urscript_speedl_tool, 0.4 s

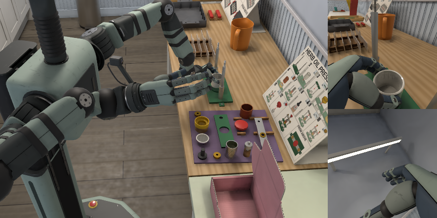R 57 428 604, 87 -11 48, 40 -42 -81, 81, tips 13 -10 103, 18 89 104, 3 90 105, -11 90 102. L 236 954 1321, 77 64 -2, -2 0 -100, 47, tips 13 -9 105, 20 -69 105, 5 -68 105, -8 -36 47. Base. Camera 1032, -1 65 76, 100 1 0

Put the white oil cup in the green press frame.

speedl(in_tool([0.000, 0.000, 0.000, 0.00, 0.00, 0.00]), a=5) # right
rq_move(0) # right
set_thumb([0.000, 0.000, 0.000]) # right
set_index([0.000, 0.000, 0.000]) # right
set_middle([0.000, 0.000, 0.000]) # right
set_ring([0.000, 0.000, 0.000]) # right
speedl(in_tool([-0.010, -0.012, 0.021, 0.02, -0.01, -0.01]), a=5) # left
rq_move(152) # left
set_thumb([0.000, 0.000, 0.000]) # left
set_index([0.000, 0.000, 0.000]) # left
set_middle([0.000, 0.000, 0.000]) # left
set_ring([0.000, 0.000, 0.000]) # left
set_base([0.000, 0.000, 0.000])
